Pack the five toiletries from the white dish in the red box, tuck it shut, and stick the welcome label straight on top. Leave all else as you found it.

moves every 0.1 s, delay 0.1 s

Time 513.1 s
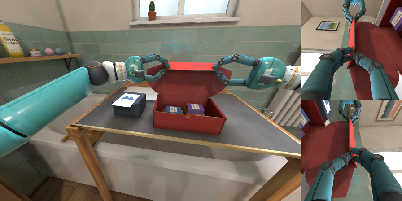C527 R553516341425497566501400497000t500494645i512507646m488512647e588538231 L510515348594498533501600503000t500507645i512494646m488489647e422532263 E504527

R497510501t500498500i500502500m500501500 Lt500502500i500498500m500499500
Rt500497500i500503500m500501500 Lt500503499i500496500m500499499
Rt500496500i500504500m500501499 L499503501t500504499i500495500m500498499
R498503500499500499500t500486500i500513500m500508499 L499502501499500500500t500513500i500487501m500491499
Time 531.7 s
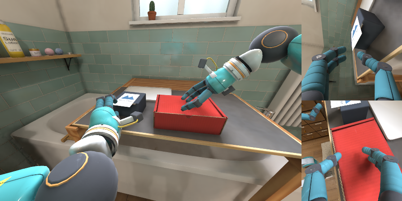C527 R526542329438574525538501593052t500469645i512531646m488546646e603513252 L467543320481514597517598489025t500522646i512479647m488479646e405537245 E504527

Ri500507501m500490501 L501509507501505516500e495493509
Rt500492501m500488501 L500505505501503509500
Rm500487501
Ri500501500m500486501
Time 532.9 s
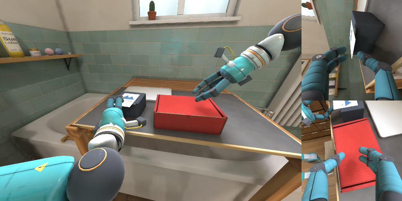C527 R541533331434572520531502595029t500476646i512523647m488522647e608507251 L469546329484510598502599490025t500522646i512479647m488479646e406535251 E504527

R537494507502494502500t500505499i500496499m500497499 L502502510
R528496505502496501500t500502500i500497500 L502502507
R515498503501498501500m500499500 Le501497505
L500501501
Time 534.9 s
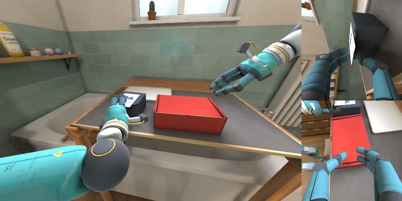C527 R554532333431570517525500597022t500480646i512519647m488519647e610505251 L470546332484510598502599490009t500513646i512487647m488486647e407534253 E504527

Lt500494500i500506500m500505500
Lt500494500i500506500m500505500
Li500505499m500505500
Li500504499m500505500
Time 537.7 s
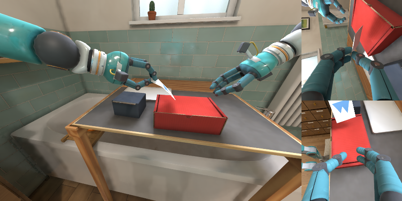C527 R554532333431571517525500597022t500480646i512519647m488519647e610505251 L501522335585537538460592500000t500507645i512494647m488492646e389473281 E504527

L540502503498510503500
L540503503499508502500
L536507503499505501500
L529510502499503501500
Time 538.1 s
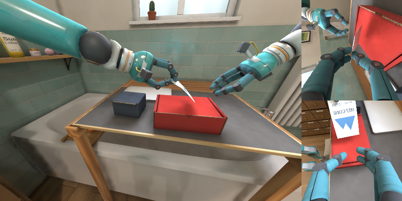C527 R554532333431571517525500597022t500480646i512519647m488519647e610505251 L518524336588540527457590503000t500507645i512494647m488492646e406469290 E504527

L519509501
L508504500
L501501500
hold
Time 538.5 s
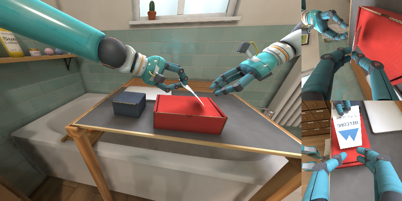C527 R554532333431570517525500597022t500480646i512519647m488519647e610505251 L523526336588541525457590503000t500507645i512494647m488492646e411471291 E504527

hold
L498507500
L497514501500499500500
L495516501
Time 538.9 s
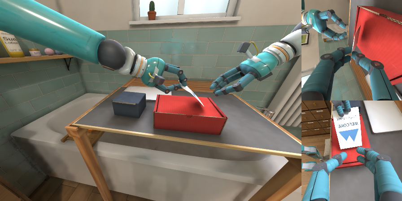C527 R554532333431570517525500597022t500480646i512519647m488519647e610505251 L522529336587541526457590503000t500507645i512494647m488492646e410473291 E504527

L494515501501500501500
L494515501501500503500
L496513501501500505500
L497507500
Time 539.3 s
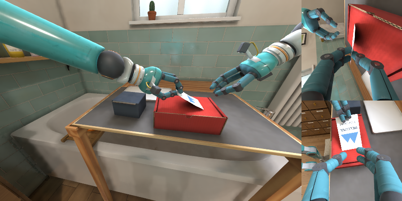C527 R554532333431570517525500597022t500480646i512519647m488519647e610505251 L520535337586544527453588504000t500507645i512494647m488492646e410475291 E504527

L499502500
hold
hold
R495501499500499499500
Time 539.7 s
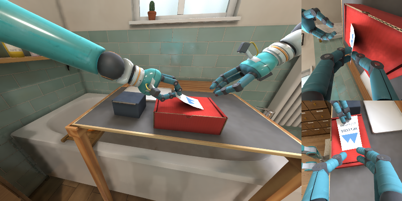C527 R554532333431570517525500597022t500480646i512519647m488519647e610505251 L520536337585545527452588504000t500507645i512494647m488492646e411475291 E504527

R489502499501498498500
R485502498501498498500
R483503498501498498500
R480505498502498497500
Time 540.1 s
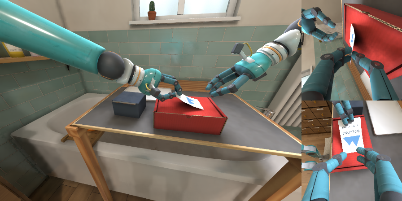C527 R548533332433572516522498598022t500480646i512519647m488519647e609506252 L520536337585545527452588504000t500507645i512494647m488492646e411475291 E504527

R478508499502498497500
R480510500501498498500
R483512500
R488512500500499500500
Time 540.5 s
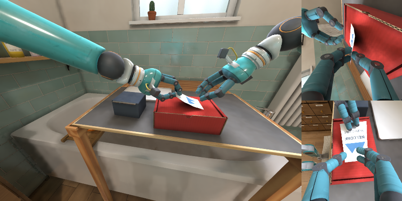C527 R539537332435574516519496598022t500480646i512519647m488519647e605508254 L520536337585545527452588504000t500507645i512494647m488492646e411475291 E504527

R492512500
R496511500
R498508500
R500504500
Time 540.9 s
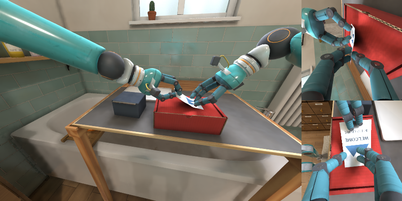C527 R536541332435574515518496598022t500480646i512519647m488519647e603510254 L520536337585545527452588504000t500507645i512494647m488492646e411475291 E504527

hold
hold
R500501500500500499500
R500502500
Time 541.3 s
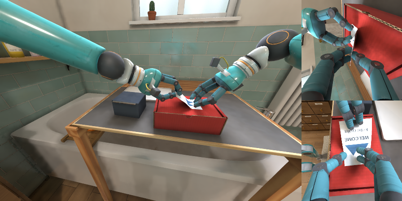C527 R536542332435574515518495598022t500480646i512519647m488519647e603510254 L520536337585545527452588504000t500507645i512494647m488492646e411475291 E504527

hold
R500502500
hold
R501503500
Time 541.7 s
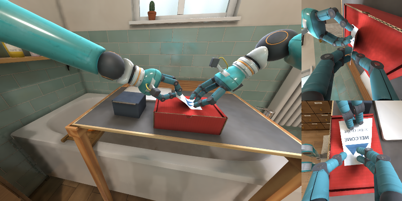C527 R536542332435574516518495598022t500480646i512519647m488519647e603510254 L520536337585545527452588504000t500507645i512494647m488492646e411475291 E504527

hold
hold
hold
hold
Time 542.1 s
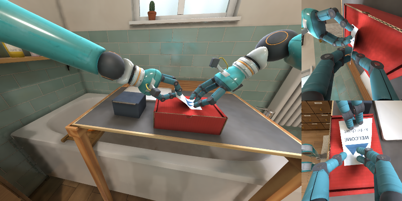C527 R536542332435574516518495598022t500480646i512519647m488519646e603510254 L520536337585545527452588504000t500507645i512494647m488492646e411475291 E504527

R500505500 L500499500500500503500t500496498i500504498m500503499
R500506500 L501498500501500506500t500499500i500501500m500501500
R501508499 L502498499501500509500t500501500i500498500m500498500
L501499499502500512500t500503500i500497500m500497500
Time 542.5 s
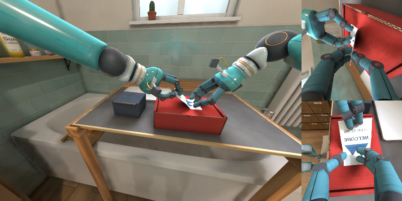C527 R536542333435574516518494598021t500480646i512519647m488518646e603510254 L520536337581551527446584505000t500507646i512494647m488492647e414468293 E504527

R501508499 L502498499502500515500t500504500i500496500m500496500
L502498499502500517500t500509500i500492500m500493500
R501508498m500503502 L501498500503500518500t500509500m500496500
L499499500503500518500t500508499m500497500
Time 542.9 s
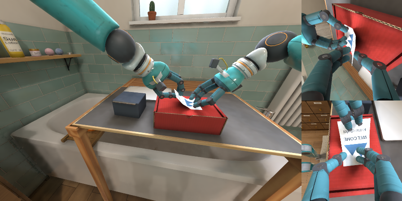C527 R536542333435574517518494598021t500480646i512519647m488517645e603511254 L520535336567568530427568508011t500515646i512487647m488486646e430447293 E504527

Rm500504503 L497498501502500516500
L494498502502500514500
L493498503502500512500t500500499
Rm500507504 L492498503502500510500
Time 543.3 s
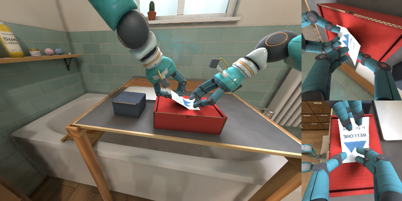C527 R536542333435574516518494598020t500480646i512519647m488515645e603511254 L518535337552579532415551511017t500519645i512485647m488485646e448433289 E504527

Rm500508504 L491497503501500507500t500499500
Rm500510504 L489497502500499504500t500499500
Rm500510504 L485495501499499501500t500498500
Rm500511504 L480491500498498498500
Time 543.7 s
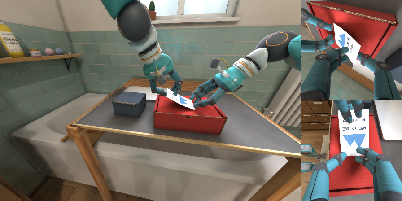C527 R537542333435574516518494598020t500480646i512519647m488515645e603511254 L512534338546582533411545510015t500518645i512485647m488485646e450429286 E504527

Rm500512505 L473487499496495494500
Rm500513505 L468486497494492491500t500499501
L467487496492490489500t500499501
Rm500514505 L471488496491489489500
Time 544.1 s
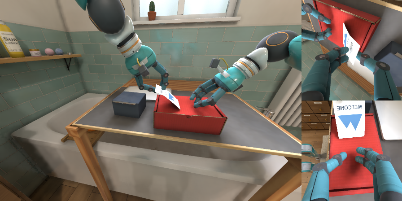C527 R537542332435574516518494598020t500480646i512519647m488516646e603511254 L500528336552579532417556496014t500516645i512485647m488485646e431426286 E504527

Rm500515505 L474490496491489489500
L476490495492490488500t500499500
R499507501m500516504 L476491495492490488500
R499505501m500516504 L477492496492490489500
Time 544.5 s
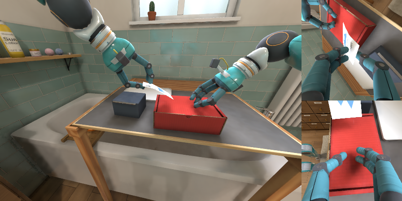C527 R537542332435574516518494598021t500480646i512519647m488516646e603510254 L488523333561573532431568476013t500515646i512485647m488485646e411428283 E504527

R500504501m500517504 L478492496492490489500
R500502501m500517504 L480493495492490489500
L488496497495494493500t500501500
hold
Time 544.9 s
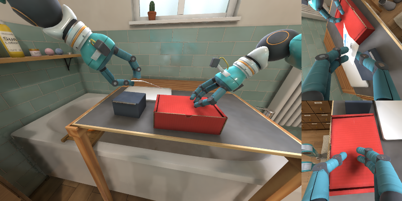C527 R537542332435575516518495598024t500480646i512519647m488523648e604510254 L481520331567567533445574460013t500515646i512485647m488485646e398432278 E504527

Rm500510502
Rm500508502 L500501501
Rm500507501
Rm500506501
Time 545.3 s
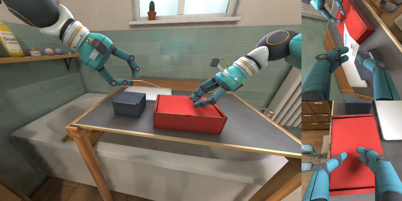C527 R537542332435574516518495598025t500480646i512519647m488524648e603510254 L480520331567567532445574460014t500516646i512485647m488485646e397432278 E504527

Rm500504501
R502499501m500503501 L506501501501501501500
R505491501m500502501 L516501502503503503500
R510484501499501502500m500499500 L523501503505506505500
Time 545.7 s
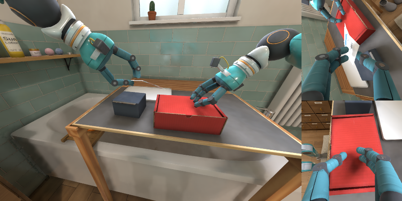C527 R538540332435575516518495598026t500480646i512519647m488527649e604509254 L484520331566568532443573463014t500516646i512485647m488485646e400431279 E504527

R516483500499502503500m500494498 L526500504507507506500
R522487501498502502500m500493498 L528502504507507506500
R524491502498502503500 L528503504507506505500
R523495502498502503500m500497499 L528503504506506505500
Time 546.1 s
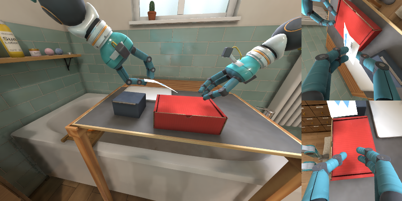C527 R546534333433572516521498598023t500480646i512519647m488521647e607506253 L495520333563570533434571477014t500516646i512485647m488485646e412430284 E504527

R520498501499502502500 L527504503506506505500
R514498501499502502500 L527504503506506505500
R507500500 L527505504506506504500
L527505504505505504500t500500499
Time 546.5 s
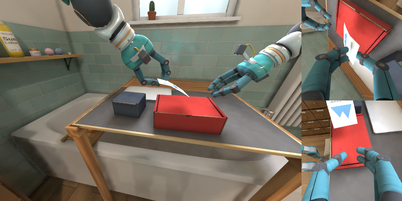C527 R553533333431571517524501597022t500480646i512519647m488519647e609506251 L507522335561571534427568490014t500516646i512485647m488485646e424430287 E504527

L526507503505505504500
L526506503505505504500
L523507503504504504500
L516504503503503502500
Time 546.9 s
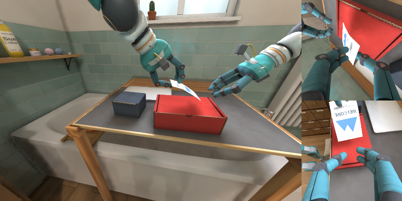C527 R553533333431571517524501597022t500480646i512519647m488519647e609506251 L518525336559573534423563500014t500516645i512485647m488485646e438431288 E504527

L507502501
L501501500t500500501
hold
hold
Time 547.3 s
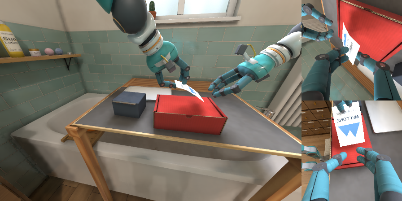C527 R552533333431571517524501597022t500480646i512519647m488519647e609506251 L520525337560573535422563502014t500516645i512485647m488485646e439432288 E504527

hold
hold
hold
hold
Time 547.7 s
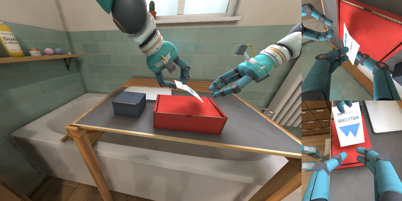C527 R552533333431571517524501597022t500480646i512519647m488519647e609506251 L520525337560572535422563502014t500516646i512485647m488485646e439432288 E504527

L500505500500503502500
L501510500501505503500
L501512500501505503500
L500512500501503503500
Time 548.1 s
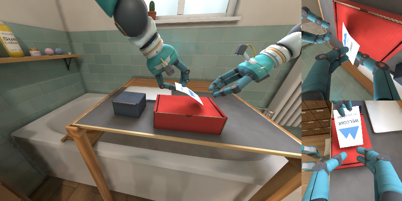C527 R552533333431571516524501597022t500480646i512519647m488519647e609506251 L520529337559574532420560507014t500516646i512485647m488485646e441433289 E504527

L499511501501502504500
L498511501501501505500
L498511500501500505500
L497511500501500505500
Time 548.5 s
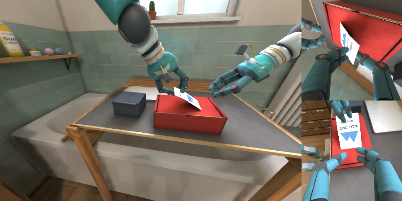C527 R552533333431571516524501597022t500480646i512519647m488519647e609506251 L520533337554578532417555509014t500516646i512485647m488485646e446434289 E504527

L497511501501500504500
L497510501501500504500
L498506500
hold
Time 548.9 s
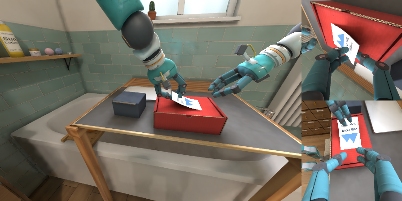C527 R552533333431571516524501597022t500480646i512519647m488519647e609506251 L519537337550580533414550510014t500516646i512485647m488485646e450434288 E504527

hold
hold
R495500499500499499500 Lt500500499
R490500498501498498500 L500501500
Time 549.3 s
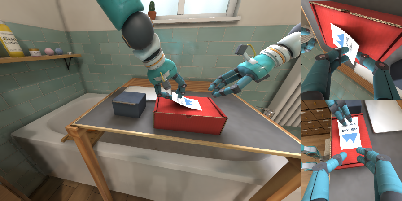C527 R552533333431571516523500597022t500480646i512519647m488519647e609506251 L518537337550580533414550510014t500516646i512485647m488485646e450434288 E504527

R485501497
R483502497501499498500
R480504497501498497500
R478505497502498497500
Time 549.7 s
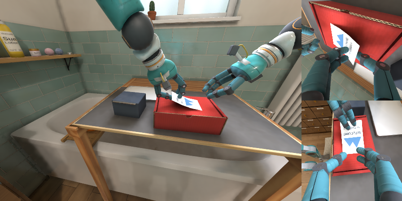C527 R544534332434573516521498598022t500480646i512519647m488519647e607507252 L518537337550580533414550510014t500516645i512485647m488485646e450435288 E504527

R479508498 Lt500500501
R483511499501499499500
R488513500500499499500
R492512500
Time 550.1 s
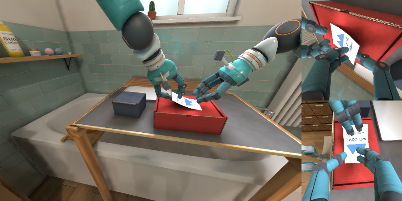C527 R536538331435574516519496598022t500480646i512519647m488519647e604509254 L518537337550580533414550510014t500516646i512485647m488485646e450435288 E504527

R496510500
R498508500
R499504500
R500502500 Lt500499500
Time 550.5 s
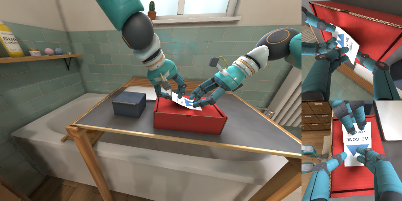C527 R535542331435574515519496598022t500480646i512519647m488519647e603511253 L518537337550580533414550510014t500516646i512485647m488485646e450435288 E504527

hold
hold
hold
hold
R500499500 Lt500501500
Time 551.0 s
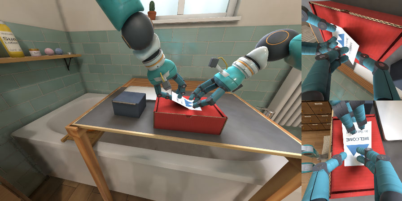C527 R535542331435574516519496598022t500480646i512519647m488519647e603511253 L518537337550580533414550510013t500515646i512485647m488485646e450435288 E504527

hold
hold
hold
R500501500
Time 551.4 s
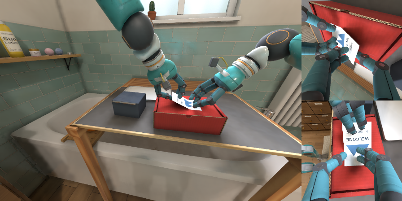C527 R535542331435574515519496598022t500480646i512519647m488519647e603511253 L518537337550580533414550510014t500516646i512485647m488485646e450435288 E504527

R500503500
R500505500
R500506500
hold
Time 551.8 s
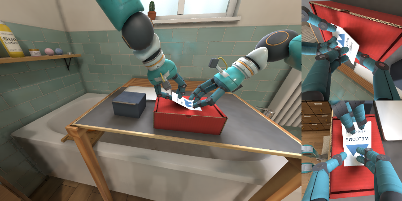C527 R535542332435574516519495598022t500480646i512519647m488518646e603511253 L518538337550580533414550510014t500516646i512485647m488485646e450435289 E504527

Lt500500499
hold
hold
Rm500502502
